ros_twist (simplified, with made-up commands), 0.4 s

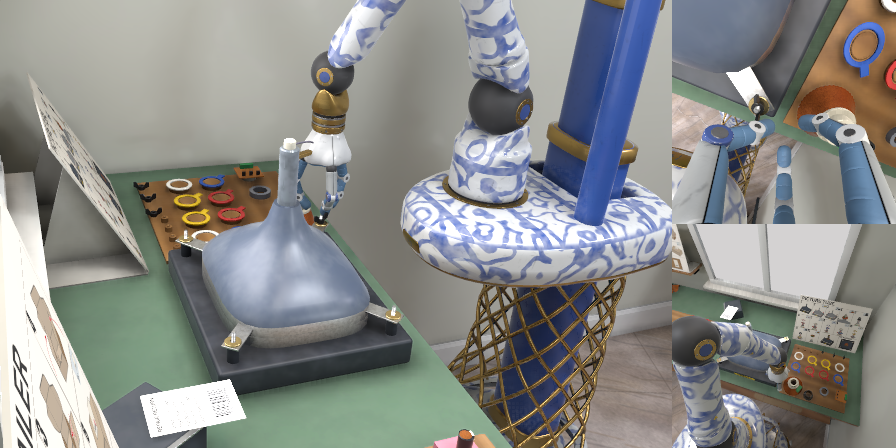R 348 -96 86, 1 0 -100, -10 -100 0, 34, tips 0 -20 144, 24 14 147, -24 14 147. Base. Camera 868 1086 711, -38 -81 -46, -92 39 8

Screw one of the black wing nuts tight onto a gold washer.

twist: {linear: {x: 0.001, y: -0.005, z: 0.030}, angular: {x: 0.00, y: 0.00, z: 0.00}}
gripper: {position: 0.046}
thumb: {thumb_x: 0.000, thumb_y: -0.016, thumb_z: 0.004}
index: {index_x: 0.000, index_y: 0.000, index_z: 0.000}
middle: {middle_x: 0.000, middle_y: 0.000, middle_z: 0.000}
cmd_vel: {linear: {x: -0.001, y: 0.000}, angular: {z: 0.001}}
